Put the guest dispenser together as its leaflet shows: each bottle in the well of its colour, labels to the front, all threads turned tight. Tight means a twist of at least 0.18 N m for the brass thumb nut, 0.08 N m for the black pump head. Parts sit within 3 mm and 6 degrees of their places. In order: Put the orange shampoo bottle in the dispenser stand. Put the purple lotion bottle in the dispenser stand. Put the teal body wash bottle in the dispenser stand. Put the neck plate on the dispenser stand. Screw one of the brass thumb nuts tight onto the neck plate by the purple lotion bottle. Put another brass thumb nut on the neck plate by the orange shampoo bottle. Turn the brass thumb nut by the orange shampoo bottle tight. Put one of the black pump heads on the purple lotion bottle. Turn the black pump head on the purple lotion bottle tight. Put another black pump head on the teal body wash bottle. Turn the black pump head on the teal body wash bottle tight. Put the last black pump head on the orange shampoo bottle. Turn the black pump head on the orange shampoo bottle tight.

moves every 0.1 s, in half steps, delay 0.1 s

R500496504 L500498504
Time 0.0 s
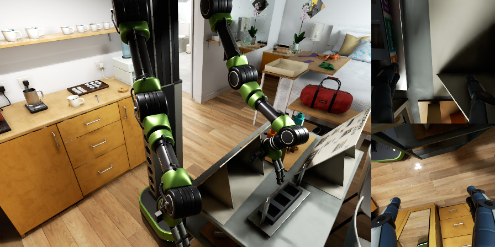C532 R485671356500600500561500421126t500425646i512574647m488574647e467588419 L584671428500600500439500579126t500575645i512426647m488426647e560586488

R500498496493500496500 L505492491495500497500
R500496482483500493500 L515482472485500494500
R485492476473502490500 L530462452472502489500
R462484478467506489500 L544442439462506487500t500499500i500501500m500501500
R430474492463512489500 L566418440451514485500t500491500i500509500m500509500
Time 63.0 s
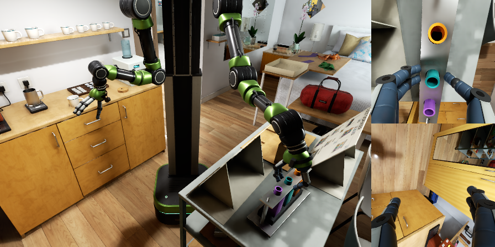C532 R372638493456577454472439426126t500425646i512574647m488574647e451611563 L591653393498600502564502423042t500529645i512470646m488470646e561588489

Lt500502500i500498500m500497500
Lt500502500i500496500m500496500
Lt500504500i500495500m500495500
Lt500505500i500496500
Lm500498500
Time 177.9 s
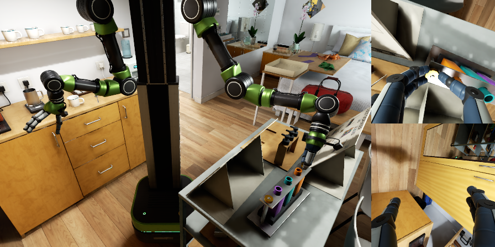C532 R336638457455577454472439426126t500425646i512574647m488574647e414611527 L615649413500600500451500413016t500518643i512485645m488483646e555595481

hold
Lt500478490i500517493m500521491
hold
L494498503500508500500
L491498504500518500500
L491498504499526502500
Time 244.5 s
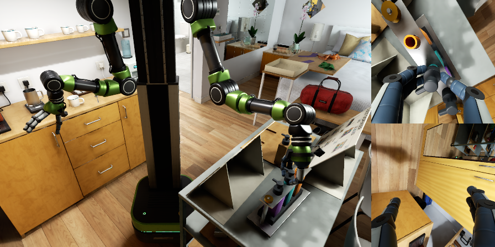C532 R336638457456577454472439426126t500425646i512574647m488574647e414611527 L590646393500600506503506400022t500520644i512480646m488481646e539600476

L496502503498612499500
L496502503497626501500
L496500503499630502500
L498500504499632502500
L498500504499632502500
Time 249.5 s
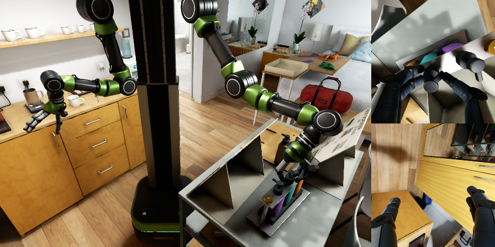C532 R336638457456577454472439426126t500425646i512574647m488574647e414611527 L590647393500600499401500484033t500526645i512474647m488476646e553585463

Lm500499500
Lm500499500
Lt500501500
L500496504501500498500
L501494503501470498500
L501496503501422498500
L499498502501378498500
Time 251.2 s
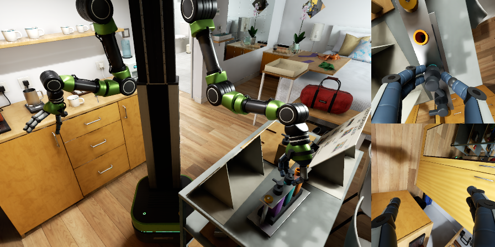C532 R336638457456577454472439426126t500425646i512574647m488574647e414611527 L591646393500600501527501404027t500523645i512478647m488478646e537602479

L499498502500646500500t500487496i500510497m500510497
L498498499497656501500t500479491i500517494m500516494
L498496499496660503500
L497496501498662504500t500491497i500507498m500507498
L496496503498662504500t500502501i500499500m500499501
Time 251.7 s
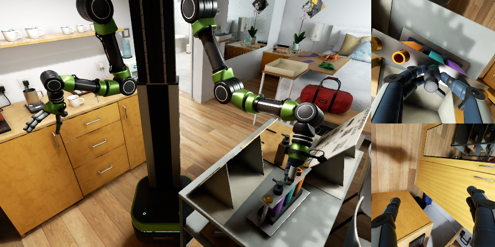C532 R336638457456577454472439426126t500425646i512574647m488574647e414611527 L591647393502600502435502424022t500520644i512480646m488481646e547594471

L496494503498602504500t500503500i500498500m500498500
L497496501498508504500t500504500i500496500m500496500
L497496501501420503500t500504500i500496500m500496500
L499496502500368500500
L496496503499348502500m500497500
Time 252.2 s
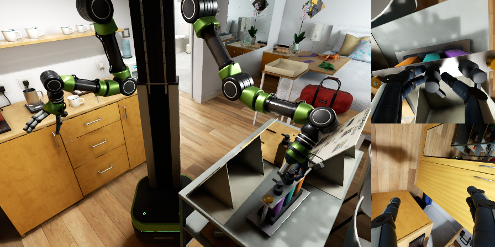C532 R336638457455577454472439426126t500425646i512574647m488574647e414611527 L591647393501600501417502444031t500525645i512476646m488477646e548592470

L496496503497342501500i500499500
L496496500496340498500i500499500
L498498499496338498500i500500501m500500501
L497496496495370497500t500497500i500504500m500504500
L499496497495418497500t500497501
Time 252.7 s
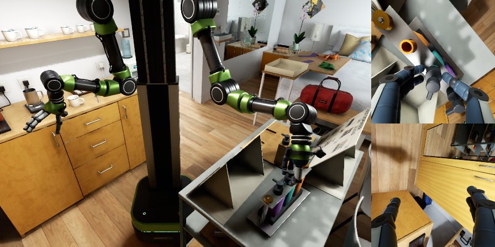C532 R336638457456577454472439426126t500425646i512574647m488574647e414611527 L591647393499600502510502401034t500526645i512475647m488475647e537602479

L498496499497492496500t500497501i500505500m500505500
L499498502499564497500t500496500i500504500m500504500
L498500504500618500500
L499498502500646500500t500488496i500509497m500509497
L500498500499656502500t500481492i500515494m500514495
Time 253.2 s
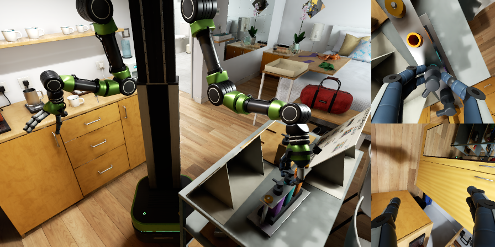C532 R336638457456577454472439426126t500425646i512574647m488574647e414611527 L590647393500600502494502400026t500522645i512479647m488480647e540600477

L498496499498660504500t500483493i500514495m500513495
L497496501498662504500t500493497i500506498m500506498
L497494501497662505500t500502501i500499501m500499501
L496494503497602505500t500503501i500497501m500498501
L496494500498508504500t500504501i500496501m500496501
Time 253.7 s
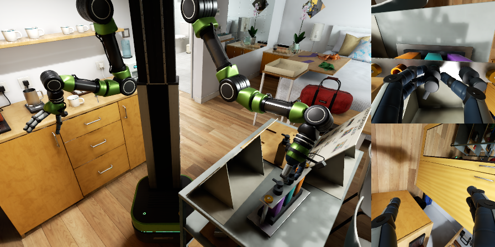C532 R336638457456577454472439426126t500425646i512574647m488574647e414611527 L591647393502600501409502458025t500522645i512480647m488480647e551588466

L496498503499420502500t500504500i500495500m500496500
L498498504500370500500m500496500
L498496504500348500500m500497500
L496496503497342501500
L496496500496338498500
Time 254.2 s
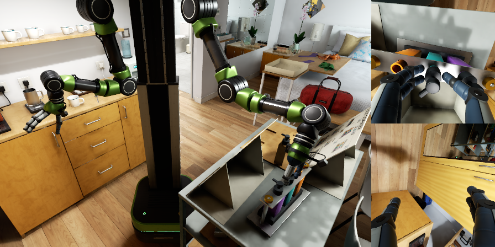C532 R336638457455577454472439426126t500425646i512574647m488574647e414611527 L591647393501600502447502415035t500527645i512474647m488475647e544597474

L496498498496338498500
L497496496495370497500
L500496496495418497500
hold
hold
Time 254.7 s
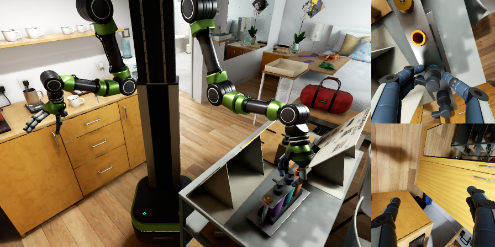C532 R336638457456577454472439426126t500425646i512574647m488574647e414611527 L591647393500600500532500405035t500527645i512474647m488475647e536602479

hold
L498498504
Li500502500m500502500
Lt500496501i500506500m500506500
L498498504
L498498504500532500500t500495500i500505499
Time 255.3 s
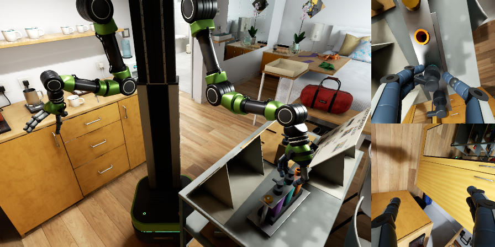C532 R336638457456577454472439426126t500425646i512574647m488574647e414611527 L591647393500600500535500406033t500526645i512476647m488477647e535602479

L497498505502578501500t500498499i500502499m500502499
L498498504502622501500t500494498i500505498m500505498
L499498502499646502500t500490497i500508498m500509497
L500498500496656503500t500485495i500512497m500512497
L500496500496660503500t500485494m500512496
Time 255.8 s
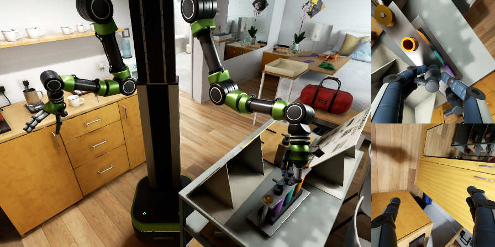C532 R336638457456577454472439426126t500425646i512574647m488574647e414611527 L590647394501600502473502404023t500522645i512481646m488482646e542598475

L497496501496662503500t500493498i500505499m500505499
L497496501498660504500t500501500i500499500m500499500
L496496500500600504500t500503501i500498500m500498500
L496496500500506504500t500504500i500497500m500496500
L496496503501420503500t500504500i500496500m500496500
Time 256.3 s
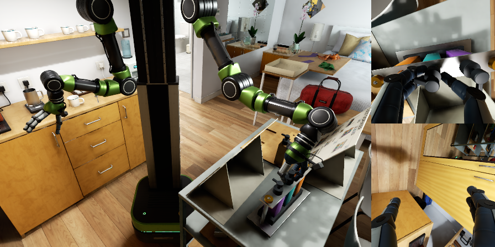C532 R336638457456577454472439426126t500425646i512574647m488574647e414611527 L591647393501600500406501466026t500523645i512479647m488480647e551588466

L498496504500368500500
L498496504498348499500t500501500m500497500
L496496503498340499500i500498500m500497500
L497496501496338498500
L498498499496338498500i500501500m500501500
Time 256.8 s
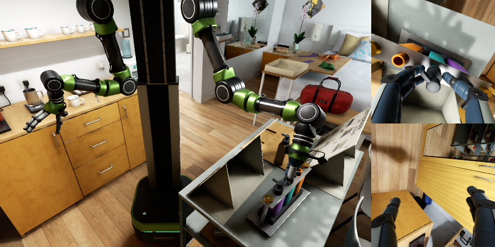C532 R336638457455577454472439426126t500425646i512574647m488574647e414611527 L591647394500600503467503406034t500527645i512475647m488475647e541599476

L497496496495370497500t500496500i500505500m500505500
L499496497495418497500
L498496499496492498500t500496500i500505500m500505500
L499498502498564499500t500499500i500501500m500501500
L499500502500618500500t500490497i500508498m500507498
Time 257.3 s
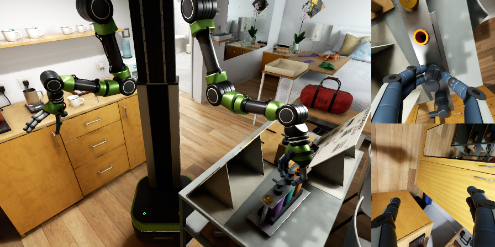C532 R336638457456577454472439426126t500425646i512574647m488574647e414611527 L590647393499600501527501404026t500523645i512479647m488480647e536602479

L499498502498646499500t500484494i500512496m500512496
L498498499497658501500t500484494i500513496m500512496
L498496499496660503500i500513496m500512496
L497496501498662504500t500493498i500506498m500506498
L497496501498662504500t500501500i500499500m500499500
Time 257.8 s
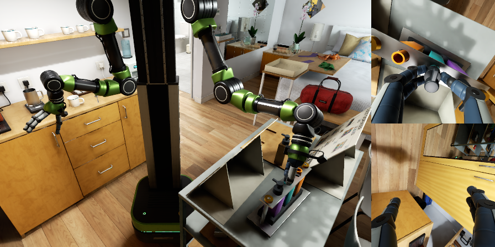C532 R336638457456577454472439426126t500425646i512574647m488574647e414611527 L591648393502600502435502424022t500521644i512481646m488482646e547594471

L496494503498602504500t500502500i500498500m500498500
L496496503498506504500t500503500i500497500m500497500
L496496503501420503500t500504500i500496500m500496500
L498496504500368500500
L496496503500348500500t500501500i500497500m500496500
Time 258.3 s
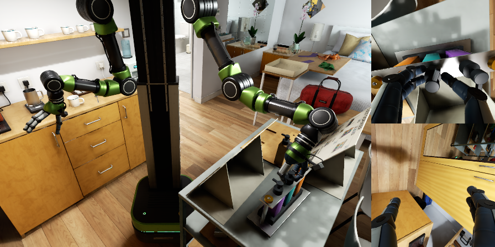C532 R336638457455577454472439426126t500425646i512574647m488574647e414611527 L591648393501600501417502444031t500525645i512477647m488478646e548593470

L497496501497340501500t500501500i500498500
L496496500496338500500t500501501
L498498499496338498500i500501500m500500501
L497496496495370497500t500496501i500505500m500504500
L500496496496420495500m500505500
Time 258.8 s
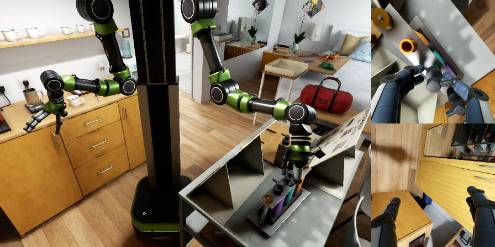C532 R336638457456577454472439426126t500425646i512574647m488574647e414611527 L591648394499600502511502401035t500527646i512475647m488475647e537602479

L499496497497494496500t500495500i500505500m500505500
L499498502499564497500t500496499i500503499m500503499
L498500504500616500500t500488495i500510497m500509497
L499498502499646502500t500480492i500516495m500514495
L500498500499658502500t500481492i500516494m500514495
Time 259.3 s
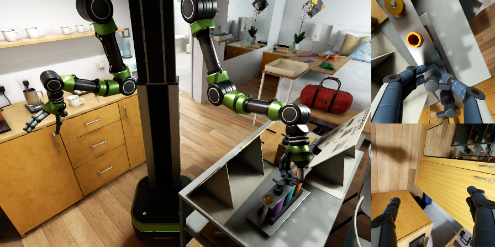C532 R336638457456577454472439426126t500425646i512574647m488574647e414611527 L590648393500600502495502400024t500521645i512480646m488481646e540600477

L500496500496662503500t500483493i500515495m500512496
L497496501496662503500t500492497i500507498m500506498
L496494503497662505500t500501500i500499500m500499500
L495494502499632506500t500502500i500498500m500498500
L495494502500584504500t500503500i500497500m500497500
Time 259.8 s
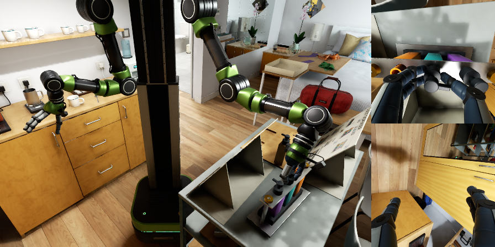C532 R336638457456577454472439426126t500425646i512574647m488574647e414611527 L591648393502600501409502458025t500522644i512479646m488480646e551588466

Lt500503500i500497500m500497500
Lm500497500
Lt500501500
Li500498500m500498500
Lt500501501
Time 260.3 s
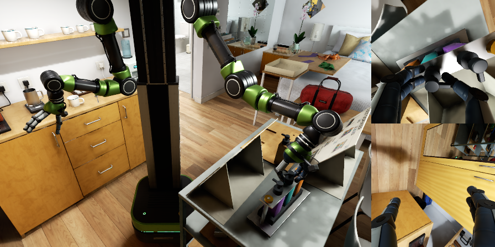C532 R336638457456577454472439426126t500425646i512574647m488574647e414611527 L590647393501600500401501483032t500525644i512476646m488477646e553585463

L499498502499502502500m500498501
Lt500502501
L500498500500472500500
L500498500500422500500
L499498502500378500500
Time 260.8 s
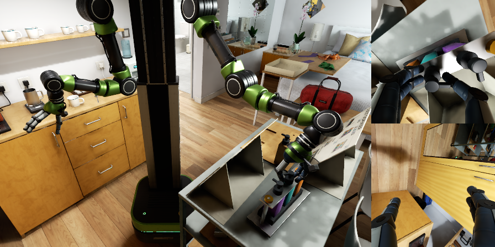C532 R336638457456577454472439426126t500425646i512574647m488574647e414611527 L590647393500600500403500477035t500527646i512474647m488474647e552587464

L498496504500354500500
L496496503500344500500
L497496501498340499500
L496498500498338499500
L498498499496340498500t500499500i500501500m500501500
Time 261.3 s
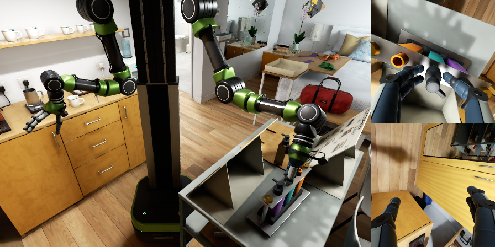C532 R336638457455577454472439426126t500425646i512574647m488574647e414611527 L591648393500600502456502410036t500527646i512474647m488474647e544597474

L496496498495370497500t500495500i500505500m500505500
L499496497495420497500
L498496499496492498500t500495500i500505500m500505500
L499498502498564499500t500498500i500501500m500501500
L498500504500618500500t500489496i500508497m500508497
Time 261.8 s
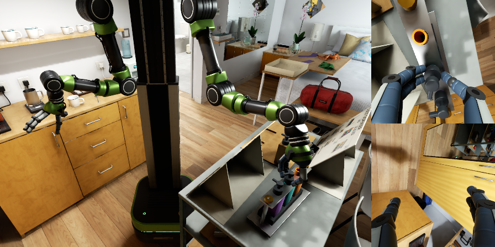C532 R336638457456577454472439426126t500425646i512574647m488574647e414611527 L590647393499600500526500403027t500523646i512478647m488479647e537602479

L499498502500646500500t500482492i500514495m500514495
L500498500497658501500t500480492i500515495m500515495
L500496500496662503500t500483494i500514496m500512496
L497496501496662503500t500492497i500507498m500506498
L497496501497662505500t500501500i500499500m500499500
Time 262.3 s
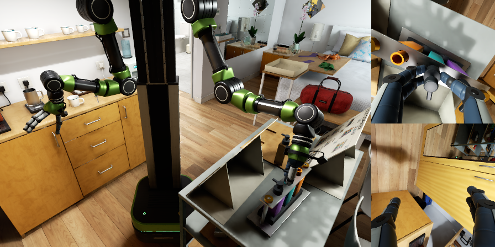C532 R336638457456577454472439426126t500425646i512574647m488574647e414611527 L591648393501600502434502425023t500520644i512479646m488481646e547593471

L496494503497622505500t500502500i500498500m500498500
L496494500500558504500t500503500i500497500m500497500
L497496501501500503500t500503500i500497500m500497500
L496496503501468503500
L498496504500454500500i500499500m500498500
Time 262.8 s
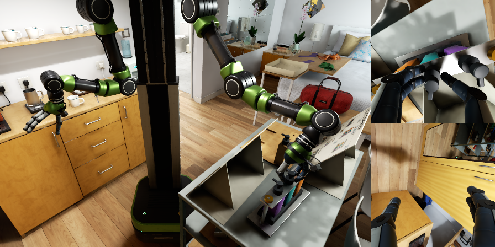C532 R336638457455577454472439426126t500425646i512574647m488574647e414611527 L591648393500600500405500470030t500524645i512476646m488477646e552587465

L498498504500448500500m500499500
L499498502500426500500t500501500m500499500
L499500502500394500500i500499500m500498500
L499498502501366498500t500502500
L497498501499348497500t500501501
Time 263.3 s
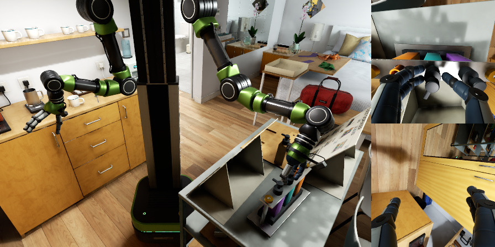C532 R336638457455577454472439426126t500425646i512574647m488574647e414611527 L591648393500600501431501428033t500526645i512475646m488475646e546595472

L496496503498342499500t500501501
L497496501496340498500
L496496498496370498500t500495500i500504500m500504500
L499496497496418495500
L499496497497492496500t500495500i500504500
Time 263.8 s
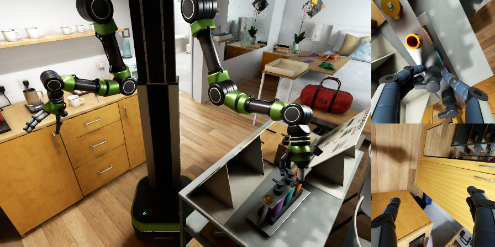C532 R336638457456577454472439426126t500425646i512574647m488574647e414611527 L591648393499600501524501403032t500525645i512476646m488476646e536602479

L499498502498564499500t500496500i500504500m500504500
L498498504500618500500t500499500i500501500m500499500
L499498502499646502500t500489496i500508498m500507498
L498498499497656501500t500481491i500514495m500514495
L498496499496660503500t500479491i500515495m500515495
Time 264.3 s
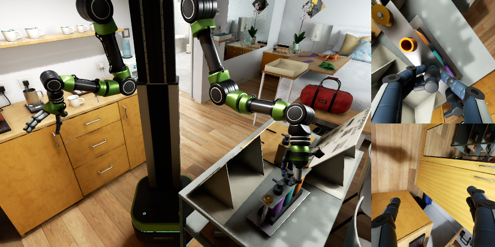C532 R336638457456577454472439426126t500425646i512574647m488574647e414611527 L591648393500600502472502404024t500520645i512480646m488479646e543598475

L497496501496662503500t500491497i500506498m500506498
L496494503497662505500t500502501i500499500m500499500
L496494503497600505500t500504501i500497500m500497500
L496494503500506504500t500505501i500496500m500496500
L497496501501420503500t500504500i500496500m500496500
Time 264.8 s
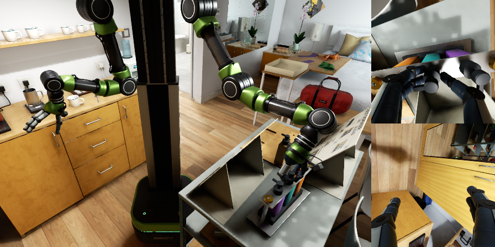C532 R336638457456577454472439426126t500425646i512574647m488574647e414611527 L590648393500600500406500467027t500522645i512478646m488478646e551588466

L498496504502368501500t500504500
L496498503500348500500
L496496503498340499500
L497496501498338499500m500500501
L498496499496338498500
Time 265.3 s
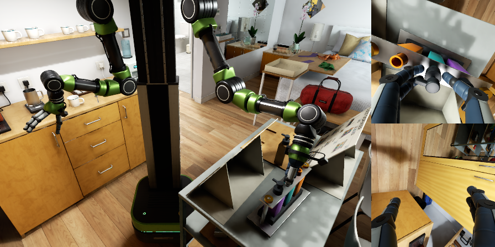C532 R336638457455577454472439426126t500425646i512574647m488574647e414611527 L591648393500600502466502406035t500527645i512475646m488474646e541599476

L497496496496370498500
L499496497496418495500
hold
hold
hold
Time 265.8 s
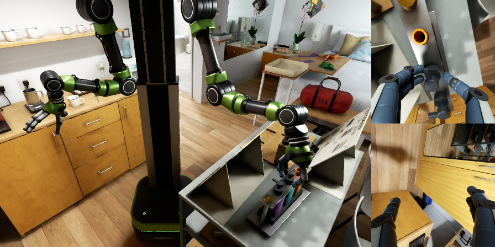C532 R336638457456577454472439426126t500425646i512574647m488574647e414611527 L591648393499600500534500406035t500527645i512475646m488474647e535602479

L499498502500498500500
hold
L497498501
hold
Lm500501500
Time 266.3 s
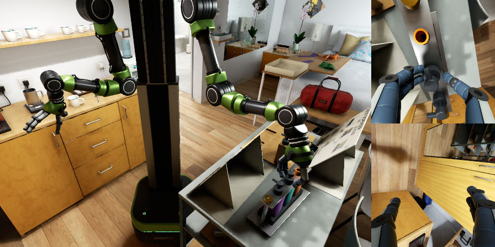C532 R336638457456577454472439426126t500425646i512574647m488574647e414611527 L591648393500600500535500406035t500527645i512475646m488474647e535602479

Lt500496500i500504500m500505500
L500500504498502499500
L500500504500532500500t500496500m500505500
L498500504500580500500t500496500i500504500m500504500
L498498504500622500500t500497499i500502500m500503499
L499498502498646499500t500488496i500509498m500509497
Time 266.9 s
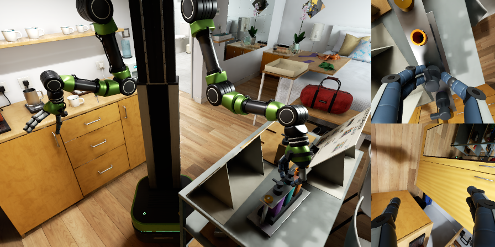C532 R336638457456577454472439426126t500425646i512574647m488574647e414611527 L590648393500600501512501401026t500523645i512479646m488480647e538601478

L500498500497656501500t500480491i500515495m500515494
L500496500496660503500
L497496501498662504500t500491497i500507498m500507498
L497494501498660504500t500502501i500499500m500499500
L497494501498600504500t500503501i500498500m500498500
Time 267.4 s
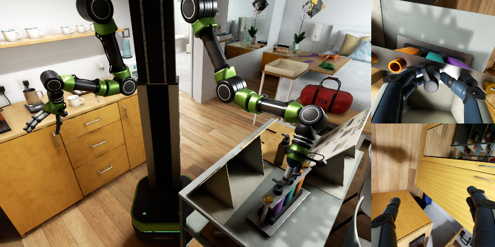C532 R336638457456577454472439426126t500425646i512574647m488574647e414611527 L591648393502600501419502441023t500521644i512479646m488481646e549591468

L497496501498506504500t500504500i500496500m500496500
L497496501501420503500t500504500i500496500m500496500
L498496504502368501500t500503500i500497500
L496496503500348500500m500497500
L496496503497340501500
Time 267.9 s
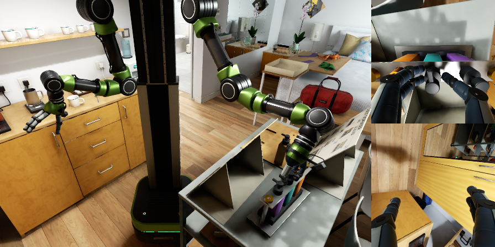C532 R336638457455577454472439426126t500425646i512574647m488574647e414611527 L591648393501600502430502429033t500526645i512475646m488476646e546595472

L497496501496338500500m500498500
L498498499496338498500m500500501
L497496496495370497500t500497500i500504500m500504500
L499496497495420497500t500497501
L498496499497492496500t500497501i500504500m500505500
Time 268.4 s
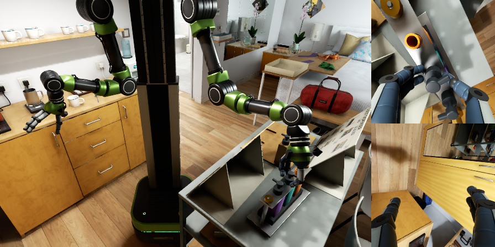C532 R336638457456577454472439426126t500425646i512574647m488574647e414611527 L591648393499600501525501403031t500525645i512476646m488476647e536602479

L499498502499564497500t500496500i500504500m500504500
L498500504501618498500t500497499i500502500m500502500
L499498502500646500500t500488495i500509497m500509497
L498498499497658501500t500480491i500515494m500515494
L498496499496660503500
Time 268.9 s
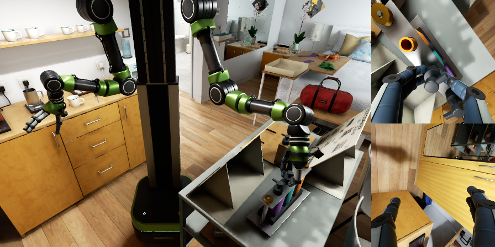C532 R336638457456577454472439426126t500425646i512574647m488574647e414611527 L590649393501600502473502404023t500521644i512480646m488481646e542598476

L497494501498662504500t500492497i500506498m500506498
L497494501498662504500t500502501i500499501m500499501
L496494503498602504500t500503501i500498501m500498501
L497494501498506504500t500504501i500496501m500496501
L497496501501420503500t500504500i500496500m500496500
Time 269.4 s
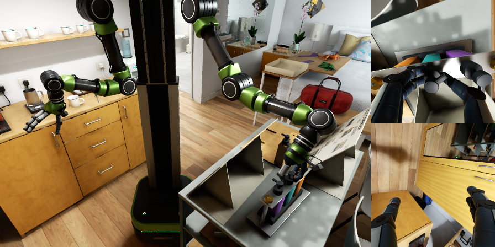C532 R336638457456577454472439426126t500425646i512574647m488574647e414611527 L591649393501600500406501466026t500523645i512479647m488479647e551588466

L498496504501368503500
L496496503499348502500m500497500
L496496503497340501500i500499500
L496498500498338499500t500501501i500499500m500498500
L498498499496338498500i500501500m500501500
